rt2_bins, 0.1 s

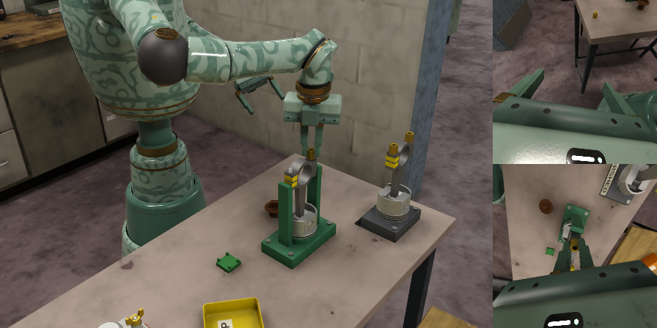R 403 -430 1032, 0 -1 -100, 97 -25 0, 15. L 346 169 875, 47 -67 -57, -87 -44 -20, 110. Base. Camera 256 -1341 1555, 1 86 -52, 100 -3 -4

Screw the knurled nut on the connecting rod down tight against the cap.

0 128 128 128 128 128 128 192 128 128 128 128 128 128 0 128 128 128
